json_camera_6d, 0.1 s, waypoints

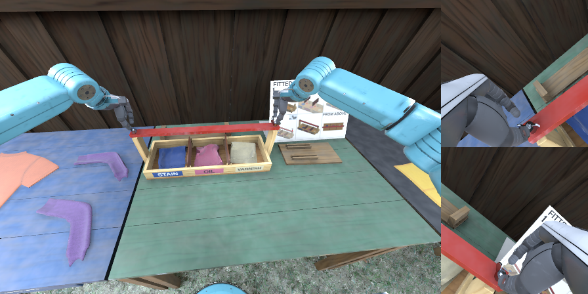R 218 -116 611, -2 70 71, -1 -71 70, 11, tips 16 28 124, 16 65 125, 6 44 74. L -332 -84 579, 2 70 71, 14 70 -70, 8, tips 16 -31 124, 16 -65 124, 7 -43 73. Base. Head -5 45. Camera 1374, 0 -70 -71
{"right": {"position": [0.218, -0.116, 0.611], "rotation": [-1.000, -0.008, -0.016, -0.006, -0.714, 0.700], "gripper": 0.011, "thumb": [0.016, 0.028, 0.124], "index": [0.016, 0.065, 0.125], "middle": [0.006, 0.044, 0.074]}, "left": {"position": [-0.332, -0.084, 0.579], "rotation": [0.990, -0.109, 0.085, 0.138, 0.704, -0.696], "gripper": 0.008, "thumb": [0.016, -0.031, 0.124], "index": [0.016, -0.065, 0.124], "middle": [0.007, -0.043, 0.073]}, "base": [0.000, 0.000, 0.000], "head": [-0.089, 0.789]}

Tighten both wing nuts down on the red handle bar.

{"right": {"position": [0.218, -0.116, 0.610], "rotation": [-0.867, 0.439, -0.237, -0.483, -0.622, 0.616], "gripper": 0.010, "thumb": [0.015, 0.027, 0.124], "index": [0.015, 0.065, 0.126], "middle": [0.006, 0.044, 0.074]}, "left": {"position": [-0.332, -0.084, 0.579], "rotation": [0.792, -0.538, 0.288, 0.595, 0.572, -0.564], "gripper": 0.000, "thumb": [0.016, -0.040, 0.122], "index": [0.017, -0.056, 0.122], "middle": [0.007, -0.043, 0.070]}, "base": [0.000, -0.001, 0.000], "head": [-0.078, 0.789]}
